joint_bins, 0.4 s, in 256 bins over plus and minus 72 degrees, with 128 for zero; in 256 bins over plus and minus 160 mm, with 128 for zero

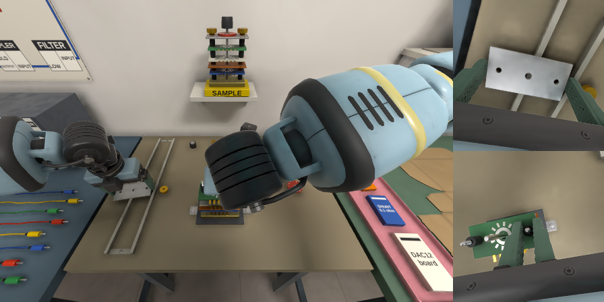R joints 143 15 -103 124 -105 83 111, 442 -20 122, 51 -1 -86, 0 -100 1, 13. L joints 130 57 -107 115 -99 76 70, 500 285 27, 17 3 -99, 18 -98 0, 103. Torso joints 347. Base. Head 0 43. Camera 217 0 443, 73 0 -68, 0 -100 0

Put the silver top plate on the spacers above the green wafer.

128 128 129 129 128 129 129 56 129 128 129 128 129 129 128 215 128 128 128 128 128 128
